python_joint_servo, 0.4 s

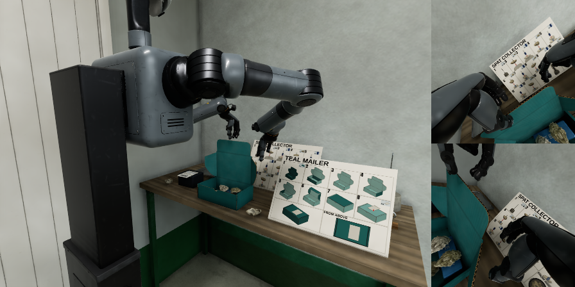R joints 73 53 -89 90 74 -28 35, 665 -80 237, -7 18 -98, 87 50 3, 64, tips 17 7 124, 27 87 125, 6 87 125, -13 40 66. L joints 43 26 -38 100 21 -90 51, 640 77 331, -1 0 -100, -100 -2 1, 29, tips 17 -24 124, 26 -70 125, 6 -70 125, -13 -40 66. Torso joints 857. Base. Camera -345 -585 501, 77 61 -18, 62 -78 -1
right.servo_j([1.268, 0.921, -1.556, 1.570, 1.292, -0.484, 0.611])
right.gripper.move(0.064)
right.move_thumb(0.017, 0.007, 0.124)
right.move_index(0.027, 0.087, 0.125)
right.move_middle(0.006, 0.087, 0.125)
right.move_ring(-0.013, 0.040, 0.066)
left.servo_j([0.748, 0.460, -0.655, 1.743, 0.362, -1.565, 0.884])
left.gripper.move(0.029)
left.move_thumb(0.017, -0.024, 0.124)
left.move_index(0.026, -0.070, 0.125)
left.move_middle(0.006, -0.070, 0.125)
left.move_ring(-0.013, -0.040, 0.066)
torso.move(0.857)
base.move(0.000, 0.000, 0.000)

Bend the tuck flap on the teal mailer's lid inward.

right.servo_j([1.268, 0.921, -1.556, 1.571, 1.289, -0.485, 0.614])
right.move_index(0.028, 0.087, 0.125)
left.servo_j([0.682, 0.453, -0.700, 1.732, 0.292, -1.499, 0.920])
left.gripper.move(0.011)
left.move_thumb(0.017, -0.034, 0.124)
left.move_index(0.024, -0.059, 0.125)
left.move_middle(0.006, -0.060, 0.125)
